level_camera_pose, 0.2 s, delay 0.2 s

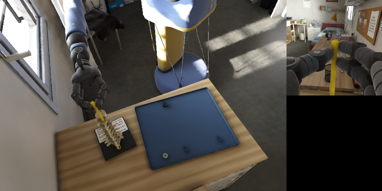R -229 529 359, 37 -1 -93, -93 1 -37, 4, tips 0 -12 176, 15 15 178, -15 13 178. Base. Camera 935, -9 81 58, 99 11 0
R443632340537499407407501463004t500500500i500500500m500500500 B500500500

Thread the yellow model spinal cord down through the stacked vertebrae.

R443646340537499407407501463000t500524487i500477490m500477489
